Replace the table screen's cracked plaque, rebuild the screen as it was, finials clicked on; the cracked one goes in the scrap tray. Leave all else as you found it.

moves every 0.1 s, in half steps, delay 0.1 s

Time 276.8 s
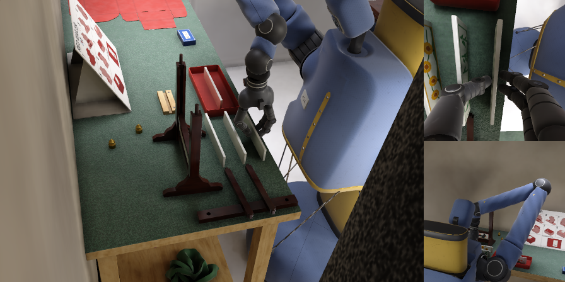C542 R545742534507600502596493527012t500484677i515518678m485518678e503615631

Rt500506500i500495500m500495500
Rt500502499i500499500m500499500
Rt500511495i500493497m500493497
Rt500520489i500485493m500485493
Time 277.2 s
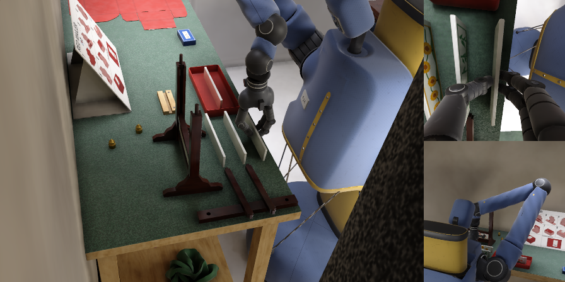C542 R545742534507600501596493527005t500487678i515515679m485515679e503614631

Rt500526485i500479490m500479490
Ri500480491m500480491
Rt500525486i500480491m500480491
hold
R502496500
R502488500
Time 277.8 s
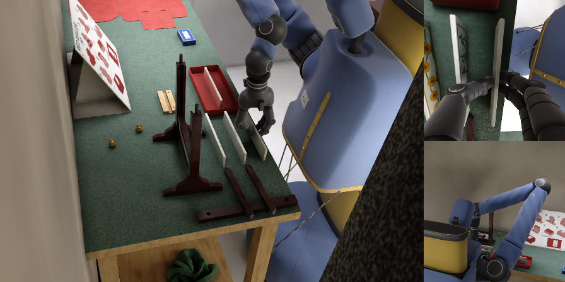C542 R545743534507600501596493527002t500489676i515514678m485514678e503615631

R502480498
R497472495
R490462492
R480442486500502500500e521482522
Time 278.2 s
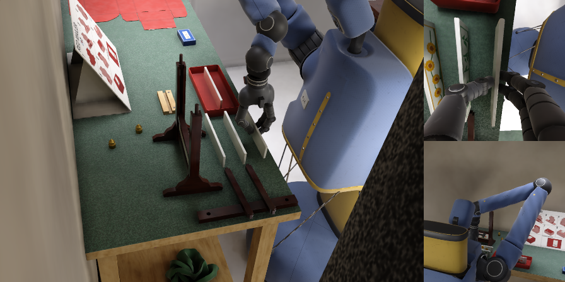C542 R545739534507600501596493527002t500489676i515514678m485514678e505613632

R472424478e532474521
R465414473e535472517
R458408471502502500500e538472512
R456406469e542468505
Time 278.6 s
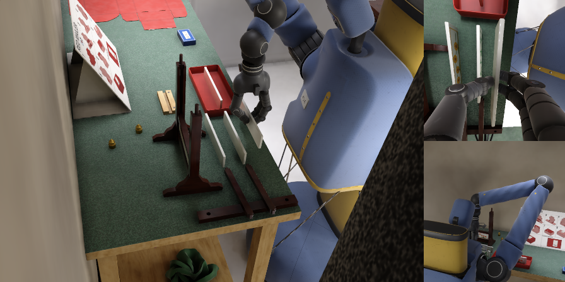C542 R538724530507600501596493527002t500489676i515514678m485514678e511608637

R454406470500502502500e544466496
R454406468e545464490
R454410468500502502500e547464481
R451410466e551464472
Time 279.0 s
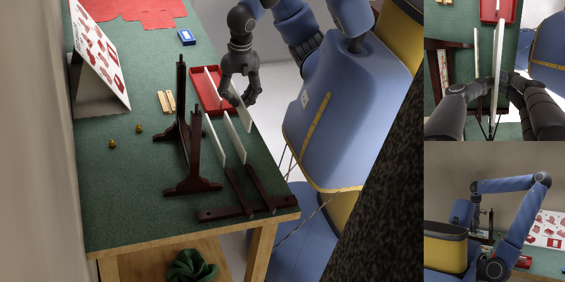C542 R528703524507600501596493525002t500489676i515514678m485514678e520601636

R451410464500502502500e554464465
R449412465e556464458
R447414465500502502500e560462447
R444414464
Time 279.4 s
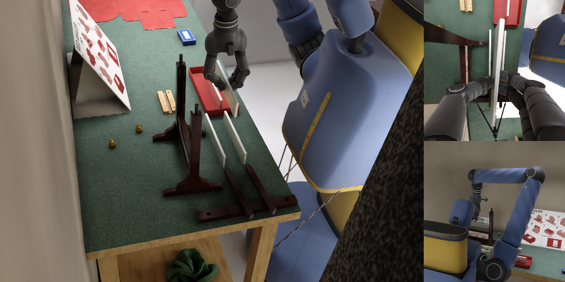C542 R516684516507600501597493524002t500490676i515514678m485514678e532593629

R444416462
R444426464501502504500
R447436465
R454450470
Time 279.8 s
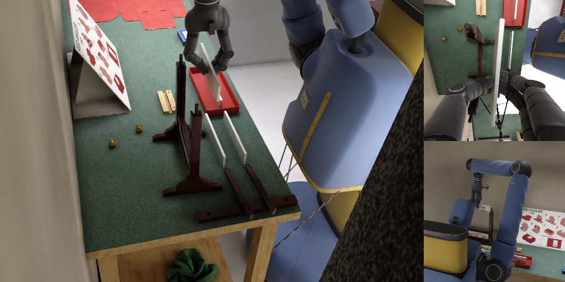C542 R503666509507600501597493523002t500490676i515514678m485514678e546586613

R461466474
R469488480
R478508486
R490528494
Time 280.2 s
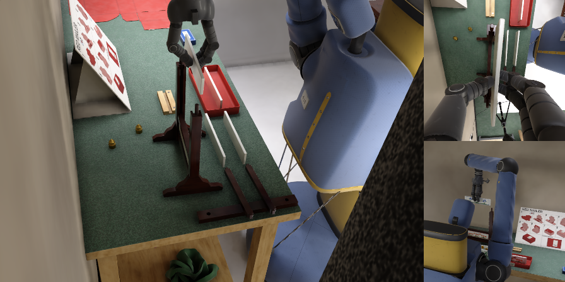C542 R493659503506600501597494523002t500490676i515514678m485514678e554584599

R500536498
R504530499
R504518499
R503508497
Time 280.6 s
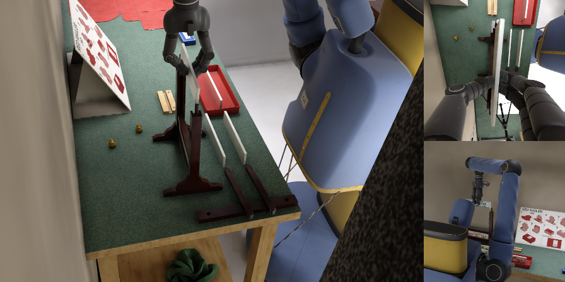C542 R491666503506600501597494522002t500490676i515514678m485514678e546587602

R503500497
hold
hold
hold
R502502498502502498500
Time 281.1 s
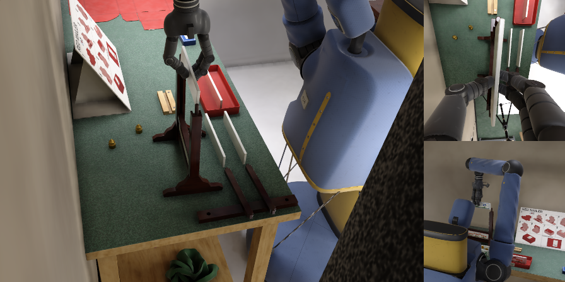C542 R492667503506600501597494523002t500490676i515514678m485514678e545587603

R500506498501502496500
R497508497501500496500
R498506498501500496500
R502506498t500524487m500479490
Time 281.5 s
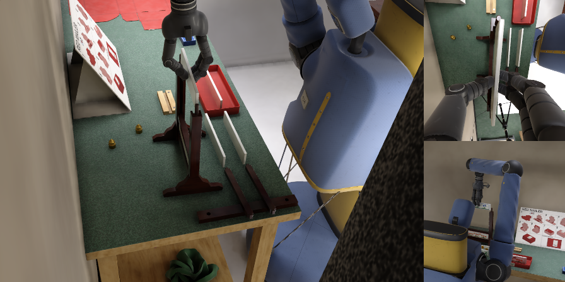C542 R491668503508600502597492522001t500490676i515514678m485514678e543588602

R503508497
R504508499502500500500
R502506500
R502506498500500500500
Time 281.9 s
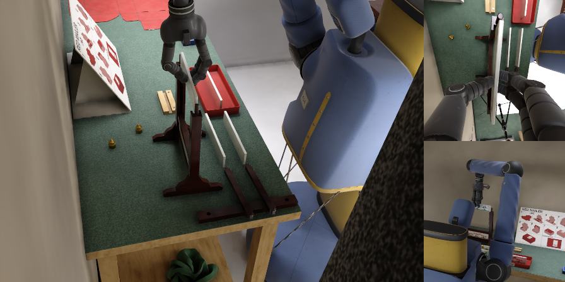C542 R491671503510599503597490522001t500490676i515514678m485514678e542589601

R502506498
R502506500
R504506499
R503506497
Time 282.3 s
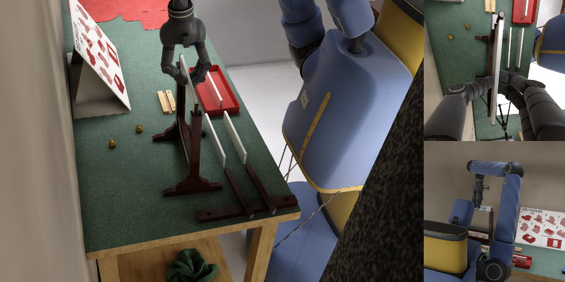C542 R490673502510599503597490522001t500490676i515514678m485514678e540590602

R503506497
R504506499
R504508499
R502508500
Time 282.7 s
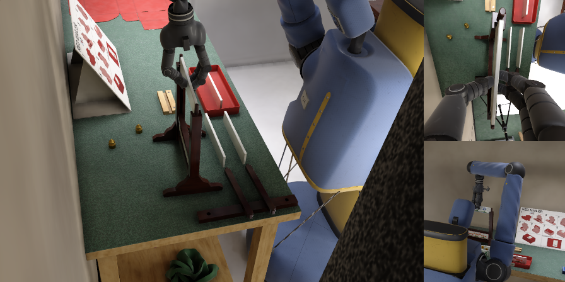C542 R491675502510599503597490522001t500490676i515514678m485514678e538591603

R502506500
hold
hold
hold
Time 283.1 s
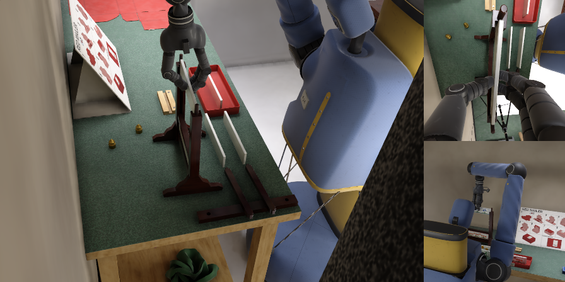C542 R491677503510599503597490522001t500490676i515514678m485514678e536591604

R502506498
R502520498t500523488i500479490
R502540498
R504556499e455524517
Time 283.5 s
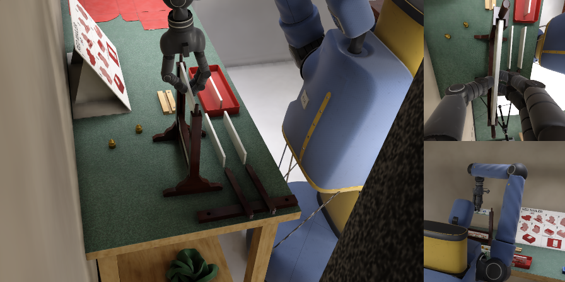C542 R491680502510599503597490522001t500490676i515514678m485514678e534592605

R502570500e447530518
R504578499e442536515
R502576500
R502570500
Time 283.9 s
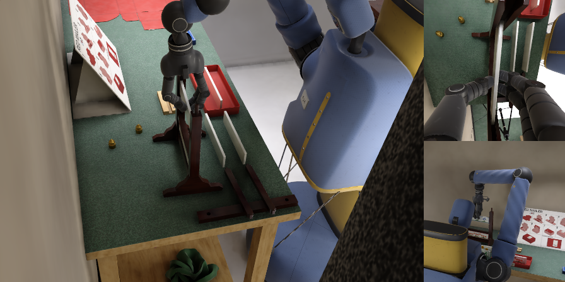C542 R491697502510599503597490522001t500490676i515514678m485514678e523599608

R504560499
R502550498
R502538498
R502528500
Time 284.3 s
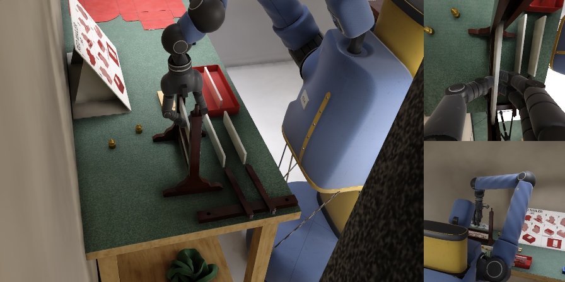C542 R491710502510599503597489522001t500490676i515514678m485514678e513605609

R502520500
R502510500
hold
R502506498
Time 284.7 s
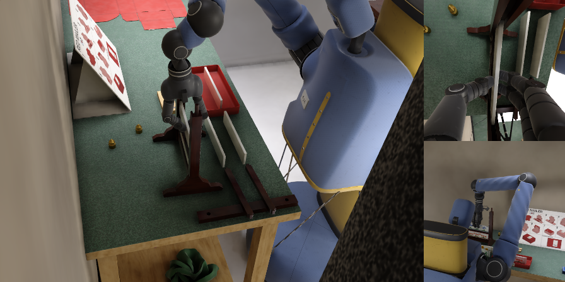C542 R491713503510599502597490522001t500490676i515514677m485514678e510608610

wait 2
R502508500t500517492i500484493m500484493
Rt500506498i500494498m500494498
Rt500499500i500501500m500501500
Rt500498500i500502500m500502500
R504498499t500497500i500503500m500503500
R503480497t500496500i500503500m500504500
